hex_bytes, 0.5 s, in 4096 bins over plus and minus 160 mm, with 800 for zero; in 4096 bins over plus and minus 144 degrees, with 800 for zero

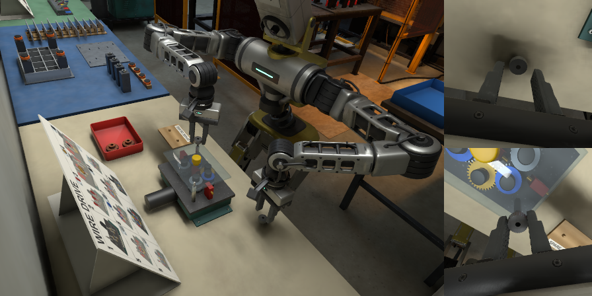R -16 562 742, -1 100 -1, -99 -1 13, 25. L 185 658 556, 0 100 0, -54 0 84, 38. Base. Camera 1517, 6 62 78, 100 -10 0

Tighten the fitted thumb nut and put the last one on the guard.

7FF7FC8568027FE852D298067FF822800800800A80800800800
